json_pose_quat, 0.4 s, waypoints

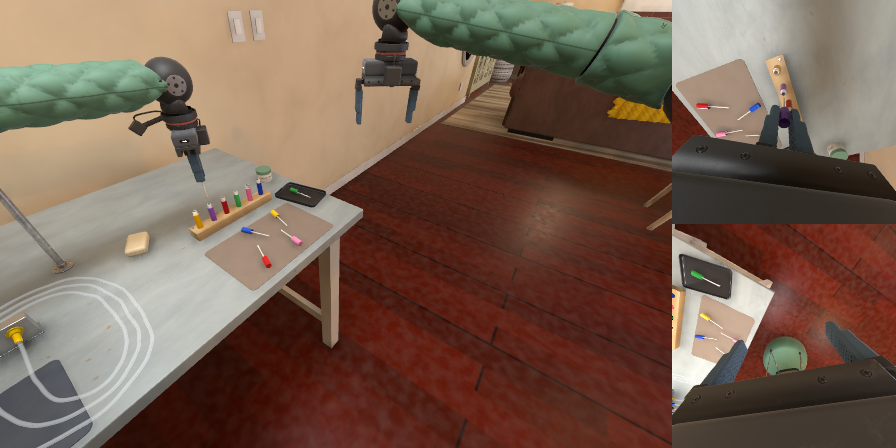R 815 -172 285, 0 0 -100, 0 -100 0, 110. L 788 285 165, 0 0 -100, 96 29 0, 14. Camera 149 -5 494, 78 -6 -62, -8 -100 0
{"right": {"position": [0.815, -0.172, 0.285], "rotation": [0.001, 1.000, 0.000, -0.001], "gripper": 0.110}, "left": {"position": [0.788, 0.285, 0.165], "rotation": [0.001, 0.594, 0.805, 0.001], "gripper": 0.014}}

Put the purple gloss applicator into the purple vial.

{"right": {"position": [0.815, -0.171, 0.285]}, "left": {"position": [0.788, 0.287, 0.159], "rotation": [-0.001, 0.595, 0.804, 0.000], "gripper": 0.008}}
